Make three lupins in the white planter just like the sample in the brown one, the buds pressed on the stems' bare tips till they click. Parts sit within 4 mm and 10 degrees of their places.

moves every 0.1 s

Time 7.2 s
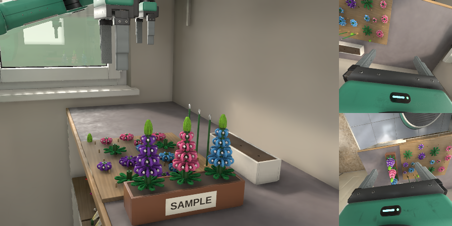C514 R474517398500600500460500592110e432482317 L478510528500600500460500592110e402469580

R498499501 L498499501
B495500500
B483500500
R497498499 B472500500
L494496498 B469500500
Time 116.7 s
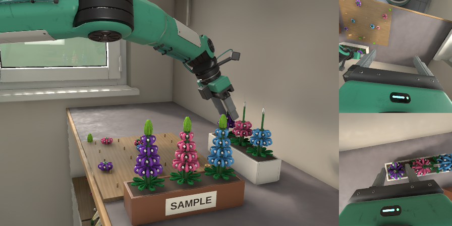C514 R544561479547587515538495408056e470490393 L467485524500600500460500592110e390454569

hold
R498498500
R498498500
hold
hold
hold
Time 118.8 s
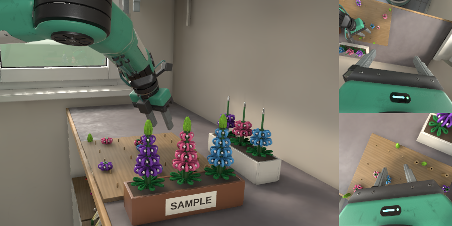C514 R492570477527587542585499447048e466491366 L467485524500600500460500592110e390454569

R460516502501484501500e498507493
R469512501500488501500e500504499
R480507501500492501500e500503499
R490503501
R495502500
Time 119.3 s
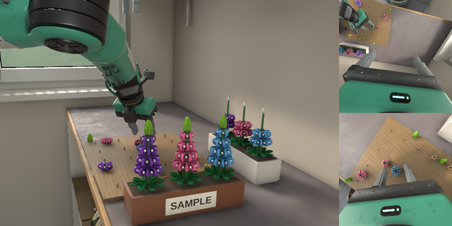C514 R481575477519587546592500461048e465493364 L467485524500600500460500592110e390455569

R499498500500499500500
hold
hold
R498504501
R497511501
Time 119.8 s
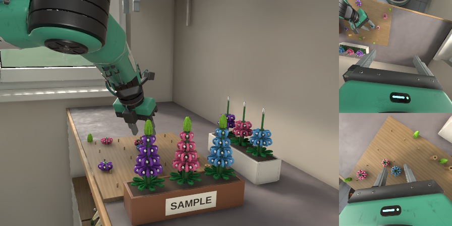C514 R481575476519587546592500462048e465494364 L467485524500600500460500592110e390455569

R497519501
R497522501
R498519500
R499512500500501499500e502507505
R499505500e502502505
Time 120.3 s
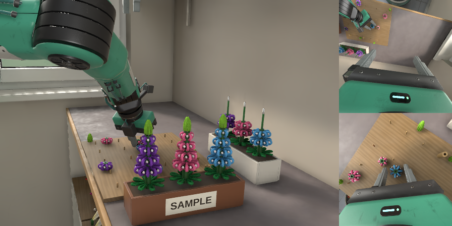C514 R480584477519587546592500461048e466499366 L467485524500600500460500592110e390455569

hold
hold
R499500500500500500460
R499499500500500500460
R499499500500500500460
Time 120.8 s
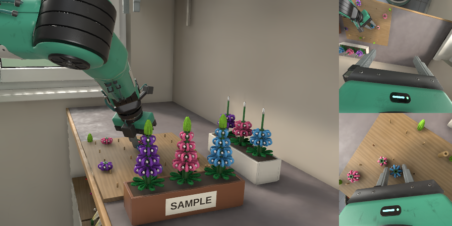C514 R480585477520587546592500461039e466499366 L467485524500600500460500592110e390454569

hold
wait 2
R499492500
R500483499
R505473497500502500500
R513468492500504500500e496482492
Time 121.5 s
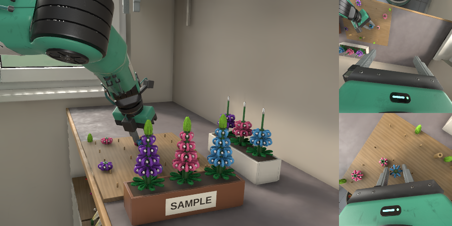C514 R481581476520587546592500461039e465496364 L467485524500600500460500592110e390454569

R526469486500508500500
R537472479500512500500
R543475475500514500500
R544475475500515500500e495490491
R544476475500515500500e496490493
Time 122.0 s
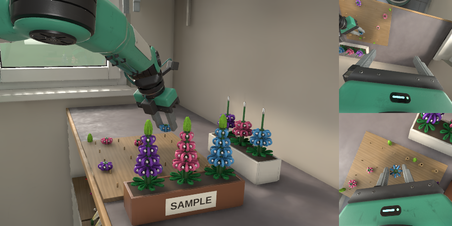C514 R501565466529587541582500442039e462490357 L467485524500600500460500592110e390455569

R543475476499514499500e497492495
R544476475499514499500e498492498
R543476475500514500500
R543475476500515500500
R543475475500515499500
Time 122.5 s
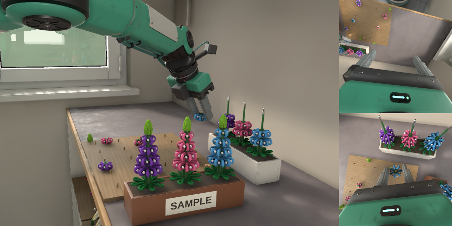C514 R524553454538587532564500423039e461485355 L467485524500600500460500592110e390455569

R543475476500514499500
R543476476500514499500
R541476477500514500500
R538477478500513500500e506492516
R529482483499510499500
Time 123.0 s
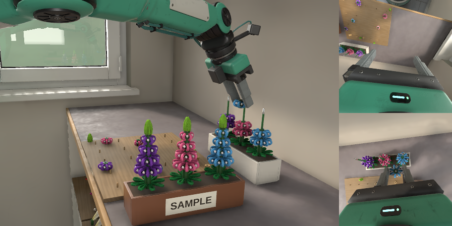C514 R545543443544587523545501411039e462482359 L467485524500600500460500592110e390454569

R519488489499506499500
R508494495500503499500
hold
hold
hold
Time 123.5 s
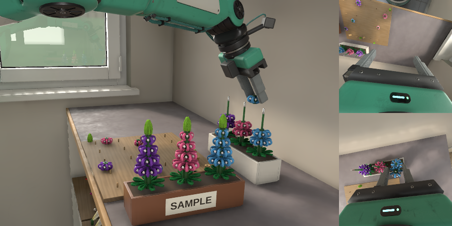C514 R553539439547586519538500407039e462481361 L467485524500600500460500592110e390454569

R504498503497500499500
R510498506494500499500
R513500507
R512501506
R508501504
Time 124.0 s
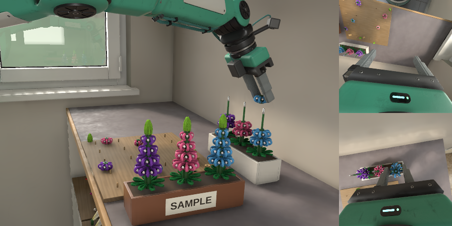C514 R558539441547587514538495408039e465481368 L467485524500600500460500592110e390454569

R504501502
R501502501
R499504501
R499505501
R499507501
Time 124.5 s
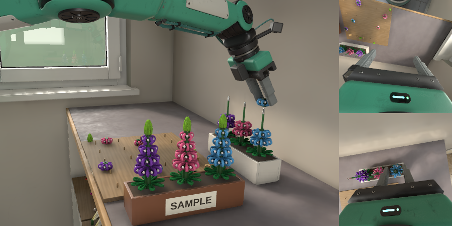C514 R560542442547587515538495408039e466483370 L467485524500600500460500592110e390454569

R498509501
R498513500
R498523500
R498531500
R498524501
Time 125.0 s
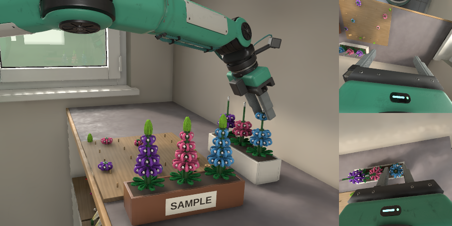C514 R560552442547587515538495408039e466487370 L467485524500600500460500592110e390454569

R498512501499500500510
R498502501499500500508
R498500500
hold
hold
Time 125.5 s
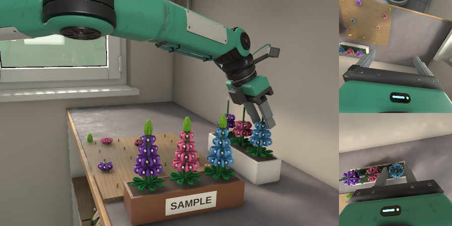C514 R560556442547587514538494408047e467489371 L467485524500600500460500592110e390454569

hold
hold
R493492499
R486485498
R475478498
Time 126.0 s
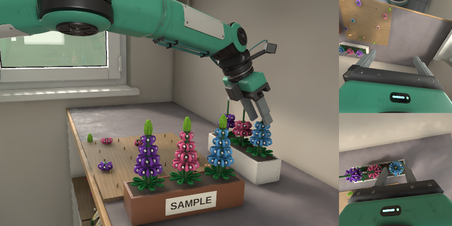C514 R556552442547587514538494408047e466487368 L467485524500600500460500592110e390454569

R465476501e490483481
R456487510501500500500e492486485
R452501521
R449512527
R449514528
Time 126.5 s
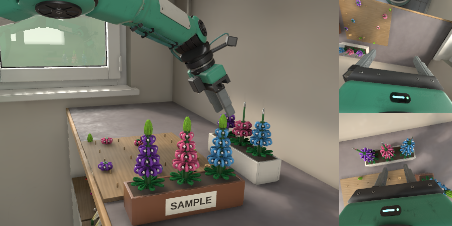C514 R533551449548587515538495408047e462482361 L467485524500600500460500592110e390455569

R449514528501500500500
R449513528e504501509
R449514528e505498513
R450513528501500501500
R450514528
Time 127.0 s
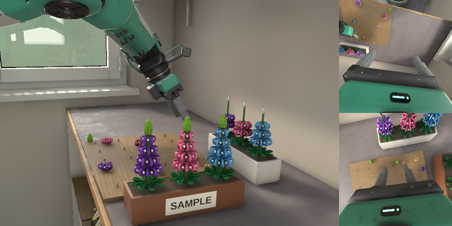C514 R509557461547587516538496407047e464481365 L467485524500600500460500592110e390455569

R450514528
R449514528501500500500e509504526
R449513527e509504529
R449513528e509505533
R450514528501499501500e509509535
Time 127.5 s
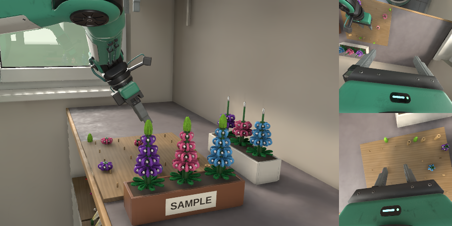C514 R480566475547587517537498407047e468484378 L467485524500600500460500592110e390455569

R449515528e508511539
R449514527501500500500e507512542
R450514527501500500500e505514544
R453512526e503514544
R463510519e501512535
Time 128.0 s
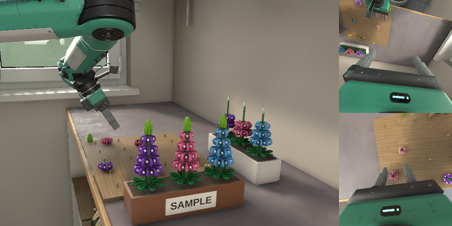C514 R455573488546587518538499407047e470490400 L467485524500600500460500592110e390455569

R475506512e500509523
R488502505e500505510
R496500502501500500500e500501503
hold
hold
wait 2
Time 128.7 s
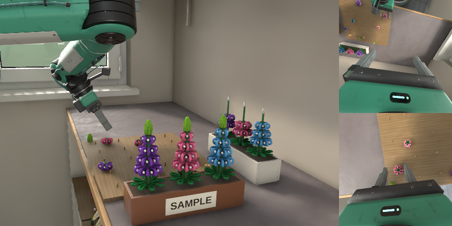C514 R451574490546587519538500407047e470492406 L467485524500600500460500592110e390455569

R500499499
hold
hold
hold
R500505498
R501512497
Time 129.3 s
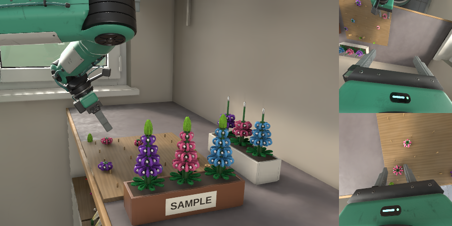C514 R451576490546587519538500407047e470492406 L467485524500600500460500592110e390455569

R501519497
R501523498
R500519499
R499513499
R499505499
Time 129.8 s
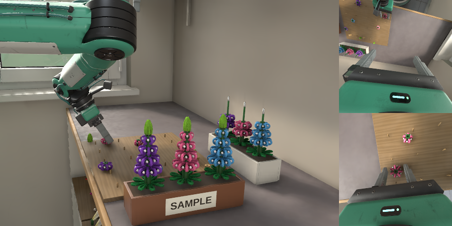C514 R452585489546587519538500407047e470499406 L467485524500600500460500592110e390455569

hold
R499499500
R499499500500500500460e500498501
R499500500500500500460e500497502
R499499500500500500460
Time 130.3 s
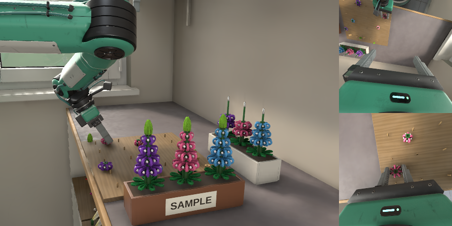C514 R452585489546587519538500407036e470499406 L467485524500600500460500592110e390454569

R499500500500500500490
R499500499500500500490
R499500499500500500490
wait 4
R499491500
R501482499
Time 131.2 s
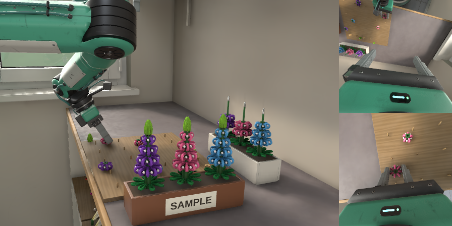C514 R451584489546587519538500407036e470498406 L467485524500600500460500592110e390454569

R509472496
R519468492
R532470487e498477471
R543476483e497479464
R550478481
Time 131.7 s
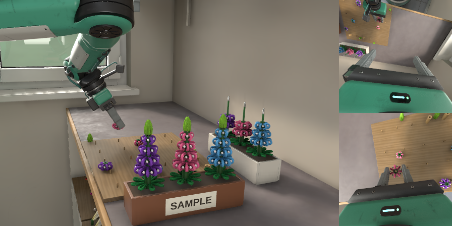C514 R462572486546587519538500407036e470488394 L467485524500600500460500592110e390454569

R551478481
R550478480
R550479480e493489472
R549479481
R549478481
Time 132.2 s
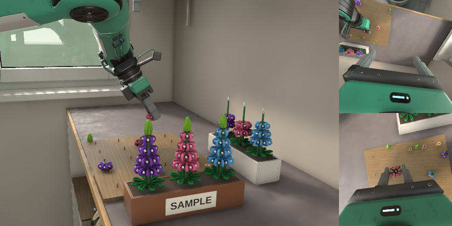C514 R489561477546587519538500407036e467482377 L467485524500600500460500592110e390455569

R549478481
R550478481
R549479481e497495492
R549479481
R549478481
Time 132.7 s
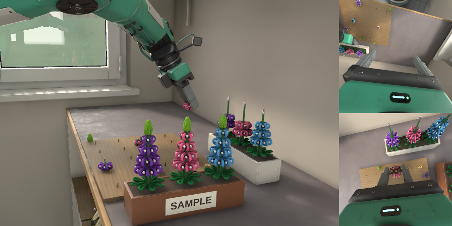C514 R518549467546587519538500407036e465479369 L467485524500600500460500592110e390454569

R548479481
R547479482
R545480483
R534485487
R522489492
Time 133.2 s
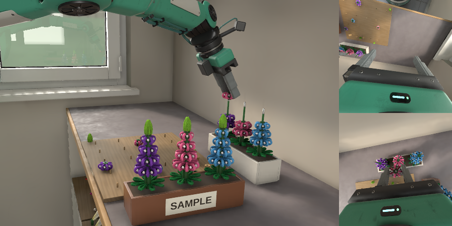C514 R541541459546587519538500407036e465480370 L467485524500600500460500592110e390454569

R509494496
R502496499
hold
hold
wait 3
R498499501499500501500
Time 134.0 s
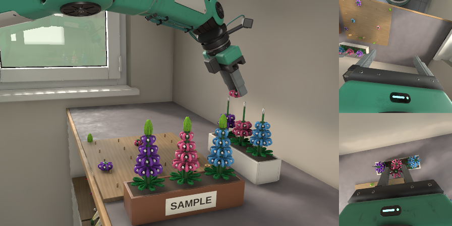C514 R545539458547586519538500407036e465480371 L467485524500600500460500592110e390454569

hold
R498498501500500500500
hold
hold
R505499502
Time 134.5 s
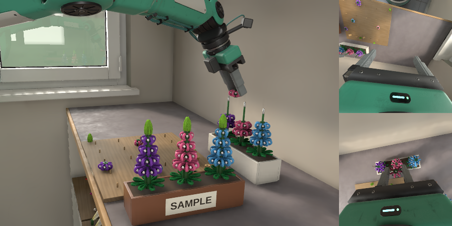C514 R545539458546587519538500407036e465480371 L467485524500600500460500592110e390454569

R511499504
R513500506
R512501506
R508501504
R504501503
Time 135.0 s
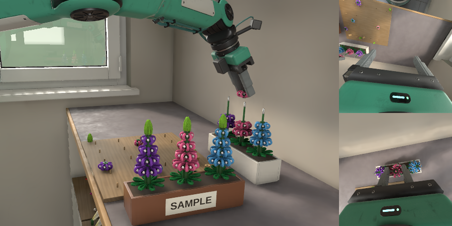C514 R551540460546587519538500407036e467482377 L467485524500600500460500592110e390454569

R501502501
R500504500
R499506500
R499508500e501501505
R498510500e501503504
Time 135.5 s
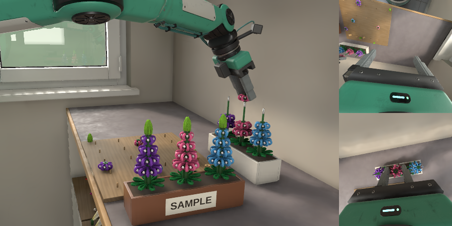C514 R552543461546587519538500407036e467483378 L467485524500600500460500592110e390454569

R498512501
R498523500
R499531500
R499525500
R498512501500500499511
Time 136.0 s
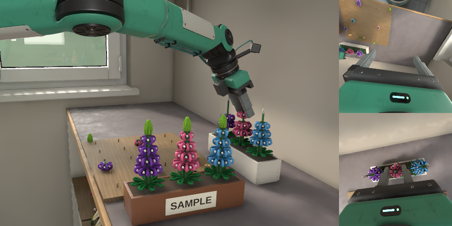C514 R552554461546587519538500407036e468488379 L467485524500600500460500592110e390455569

R498502501
R498500500500500500500
hold
hold
hold
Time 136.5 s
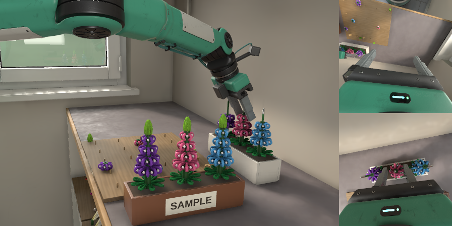C514 R552556461546587519538500407047e468488379 L467485524500600500460500592110e390455569

R493492499
R486485496
R476477492
R468475490500501500500
R457488490500504500500e490487475
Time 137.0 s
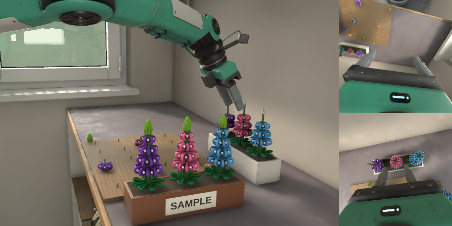C514 R542547457547586519537500407047e466484370 L467485524500600500460500592110e390455569

R450506491500506500500e491491478
R446517491500508500500
R445518492500509500500
R445518492500509501500
R445519491500508501500
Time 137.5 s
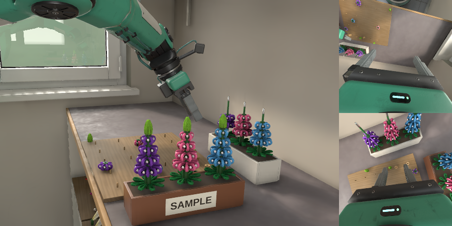C514 R517554452549586513524500403047e462482359 L467485524500600500460500592110e390455569

R445520491499508501500e498505493
R445519491499508500500e499504496
R445518492500508500500e500506498
R444519491500508500500e501509499
R445518491500508501500e503510505
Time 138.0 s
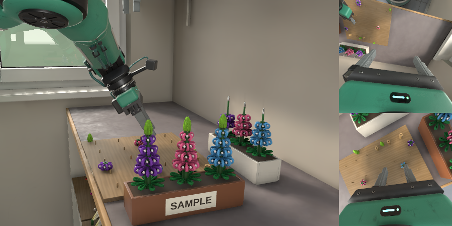C514 R486565445551586505509500400047e460485355 L467485524500600500460500592110e390455569

R446519491500508501500e504511506
R447518492500508500500e507511511
R449517492499508500500
R460512495499506500500
R474509497500504501500
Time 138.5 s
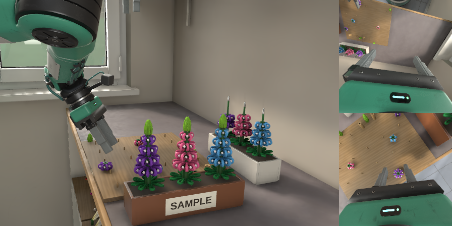C514 R462573441550586498496500400047e463491360 L467485524500600500460500592110e390454569

R487504498
hold
hold
hold
R500504501
R500511500
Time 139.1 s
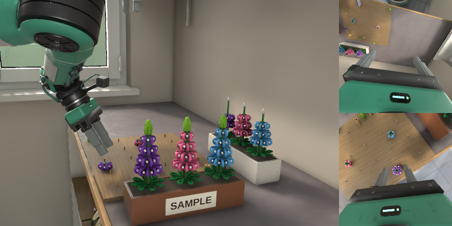C514 R460575440550587498495500400047e464493361 L467485524500600500460500592110e390454569

R500519500e503508506
R499523500500500499500
R499519500
R499512500
R499505500
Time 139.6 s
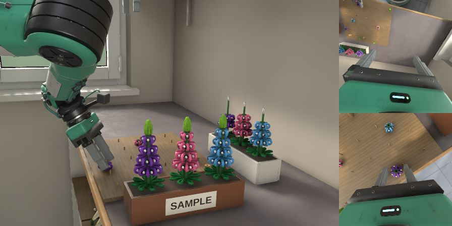C514 R461584440550586497495500400047e465498363 L467485524500600500460500592110e390454569

hold
hold
R498499500500500500460
R499499500500500500460
R499500500500500500460
R499500500499500500490
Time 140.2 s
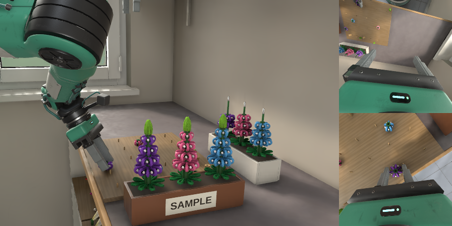C514 R461585440550586498495500400037e465499363 L467485524500600500460500592110e390454569

R499499500499500500490
R499499500500500500490
hold
hold
hold
hold
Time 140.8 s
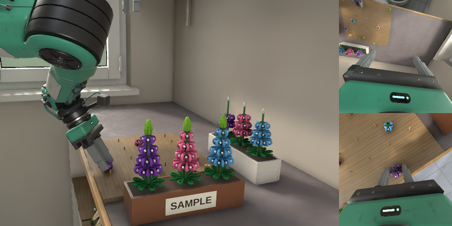C514 R461585440550587497495500400037e465499363 L467485524500600500460500592110e390454569

R499490501
R500481501
R507472504500499500500e498480496
R517468508500497500500
R530469514500495500500
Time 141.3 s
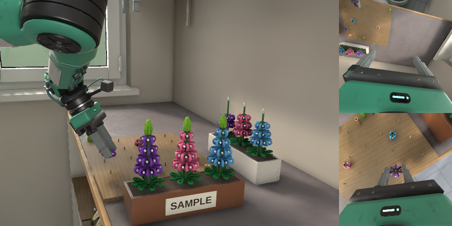C514 R464575442550587498497500400037e464492361 L467485524500600500460500592110e390454569

R541473518500493500500
R547475521500492500500e499483503
R548476521500492499500e500484506
R547475521500492499500e501488510
R546475521500492500500e502491511
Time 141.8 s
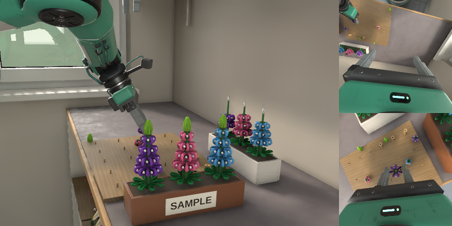C514 R488563453550587505510499401037e463484362 L467485524500600500460500592110e390455569

R547475521501492500500e503491513
R547476521501492499500e504492516
R547476521500493499500
R546476521500492499500
R546476521500492500500
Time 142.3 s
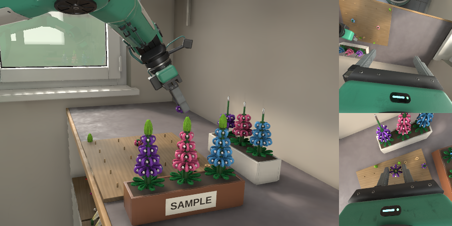C514 R513551465549587512524500403037e465479370 L467485524500600500460500592110e390454569

R546476520500492500500
R545476520500493499500e506498527
R542478518500493499500e506498529
R532483515500494499500
R521488510
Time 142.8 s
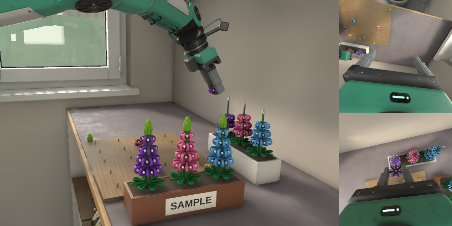C514 R535540475546587518537499407037e467478382 L467485524500600500460500592110e390454569

R509494504
R502497501501499500500
hold
R498499500500500500500
hold
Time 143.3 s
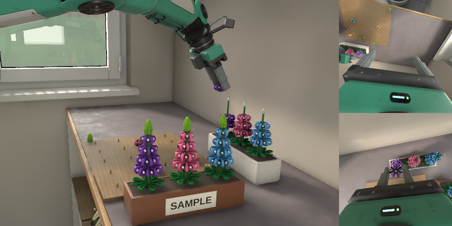C514 R538539476546586519538500407037e468479384 L467485524500600500460500592110e390454569

hold
R504500502
R510500504
R513501505
R512501505
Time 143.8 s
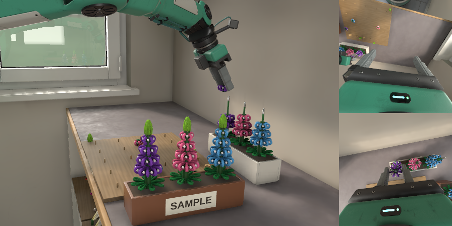C514 R541539478546587519538500407037e468480387 L467485524500600500460500592110e390454569

R508501503
R504501502
R501502501
R500504500
R499506500
